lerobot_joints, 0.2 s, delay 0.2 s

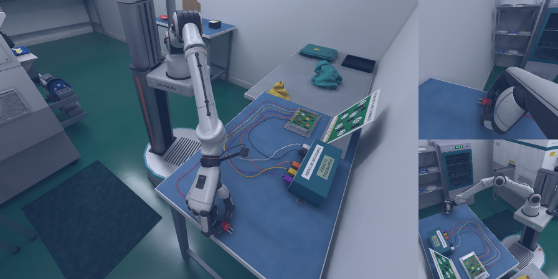R joints 52 59 67 -64 16 115, 599 -705 9, 53 -14 -83, -26 -97 0, 7, tips 24 45 155, 25 85 157, 9 61 105, -14 57 93, -30 55 84. Torso joints 567. Base. Camera 628 -949 615, -25 67 -70, 92 39 3
{"j1.pos": 52.0, "j2.pos": 58.9, "j3.pos": 67.0, "j4.pos": -64.3, "j5.pos": 16.3, "j6.pos": 114.5, "grip.pos": 5, "thumb_x.pos": 24.2, "thumb_y.pos": 45.0, "thumb_z.pos": 154.6, "index_x.pos": 25.3, "index_y.pos": 85.3, "index_z.pos": 156.9, "middle_x.pos": 8.7, "middle_y.pos": 61.4, "middle_z.pos": 104.8, "ring_x.pos": -14.0, "ring_y.pos": 56.9, "ring_z.pos": 93.2, "little_x.pos": -30.1, "little_y.pos": 55.5, "little_z.pos": 84.5, "t1.pos": 567.0, "forward.pos": 0.0, "left.pos": 0.0, "turn_left.pos": 0.0}

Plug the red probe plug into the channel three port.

{"j1.pos": 51.9, "j2.pos": 58.5, "j3.pos": 67.3, "j4.pos": -64.0, "j5.pos": 16.4, "j6.pos": 114.2, "grip.pos": 0, "thumb_x.pos": 25.2, "thumb_y.pos": 53.8, "thumb_z.pos": 151.3, "index_x.pos": 26.2, "index_y.pos": 78.1, "index_z.pos": 153.5, "middle_x.pos": 8.8, "middle_y.pos": 60.6, "middle_z.pos": 96.0, "ring_x.pos": -13.8, "ring_y.pos": 56.8, "ring_z.pos": 86.1, "little_x.pos": -28.7, "little_y.pos": 56.8, "little_z.pos": 77.4, "t1.pos": 567.1, "forward.pos": 0.0, "left.pos": 0.0, "turn_left.pos": 0.0}
